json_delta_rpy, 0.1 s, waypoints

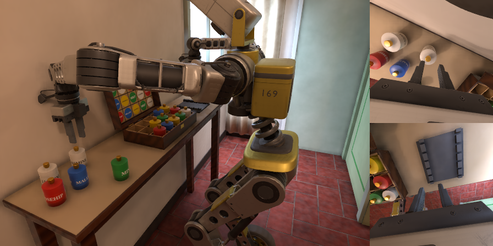R 344 -302 142, 0 0 -100, -1 -100 0, 34. L 492 339 109, 0 0 -100, 16 -99 0, 34. Base. Camera -134 808 436, 41 -83 -39, -90 -43 -3

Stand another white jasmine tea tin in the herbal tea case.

{"right": {"position": {"x": -0.1, "y": -0.1, "z": 0.6}, "rotation": {"roll": -0.1, "pitch": -0.2, "yaw": -0.5}}, "left": {"position": {"x": 3.2, "y": 12.0, "z": -13.6}, "rotation": {"roll": 0.4, "pitch": 0.0, "yaw": 0.0}}, "base": {"forward": 0.1, "left": -0.1, "turn_left": 0.0}}
